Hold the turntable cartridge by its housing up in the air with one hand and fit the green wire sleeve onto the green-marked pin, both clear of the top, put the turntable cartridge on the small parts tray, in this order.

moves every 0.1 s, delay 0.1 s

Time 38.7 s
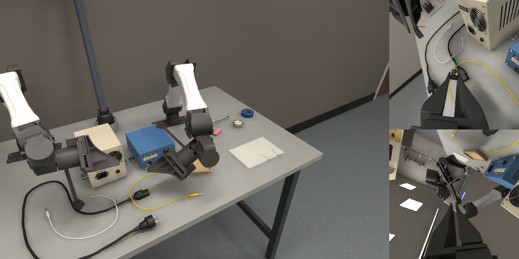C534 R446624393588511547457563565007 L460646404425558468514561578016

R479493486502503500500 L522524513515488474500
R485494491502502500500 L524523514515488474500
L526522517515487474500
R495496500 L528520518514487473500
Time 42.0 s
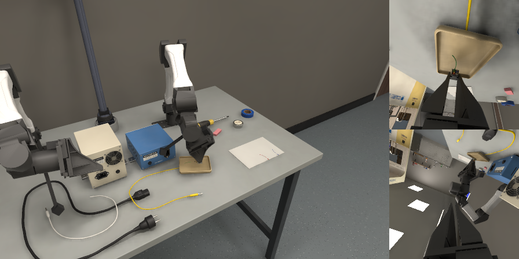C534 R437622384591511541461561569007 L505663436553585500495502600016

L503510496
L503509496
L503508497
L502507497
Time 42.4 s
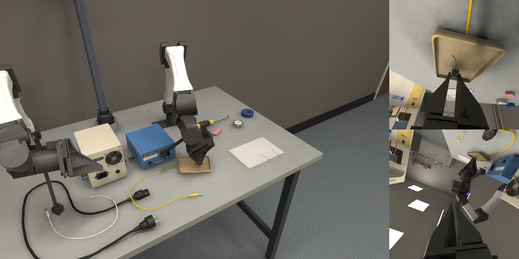C534 R437622384591511541461561569007 L505666435553585501495502600016

L502505498
L502504498
hold
hold
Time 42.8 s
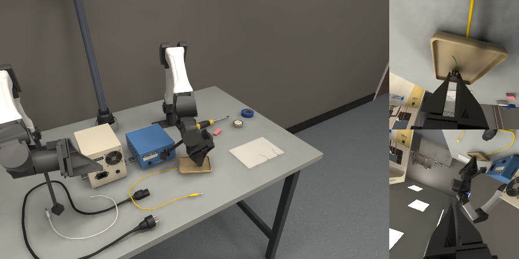C534 R437622384591511541461561569007 L505667435553585500495503600016

hold
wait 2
R499496502499499499527 L500502498499499499518
hold
hold
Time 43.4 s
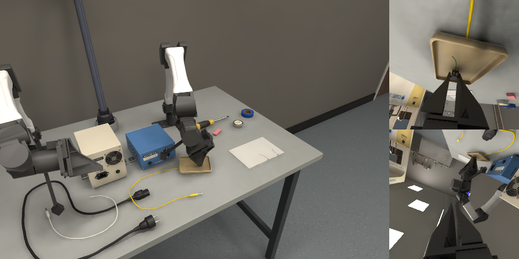C534 R437622384591511541461561569013 L505667435554584500495503600023

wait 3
L502498499
L502492498
L502483498
R500497502 L501473498
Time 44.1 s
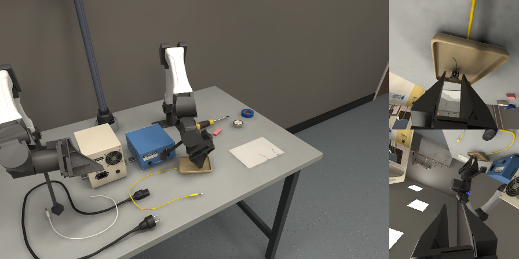C534 R437621384591511541461561569034 L505667435554584500495503600034

L500464501
L497457503
L495456506
L494458508
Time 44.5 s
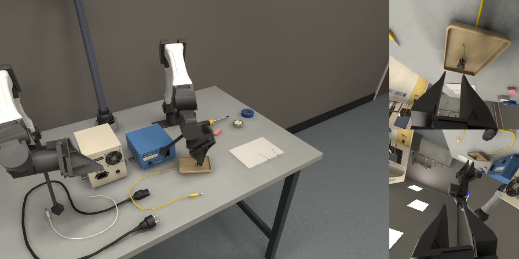C534 R437622384591511541461561569034 L505658432555584497495506600034

L495464511
L496470513504498500500
L497479513
L498487512
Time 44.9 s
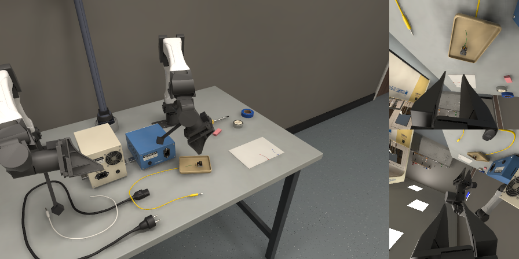C534 R437622384591511541461561569034 L504646432554584497495507600034

hold
hold
hold
hold
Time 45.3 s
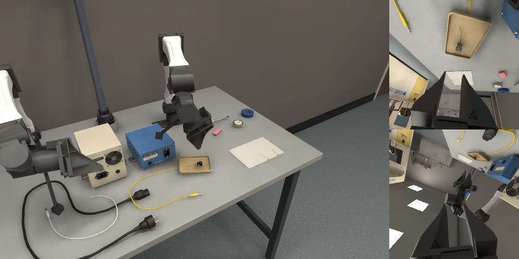C534 R437622384591511541461561569034 L503644434554584500495504600034

hold
hold
hold
hold
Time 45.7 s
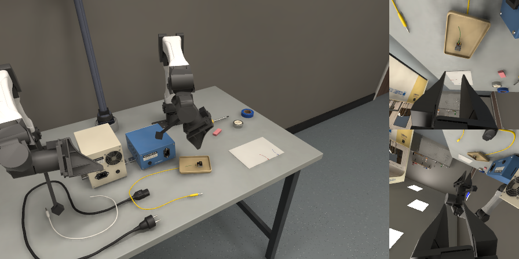C534 R437622384591511541461561569034 L503644435554584500495503600034

hold
hold
hold
hold
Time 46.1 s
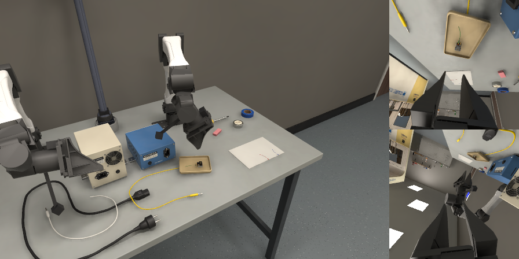C534 R437621384591511541461561569034 L503644435554584500495503600034

done
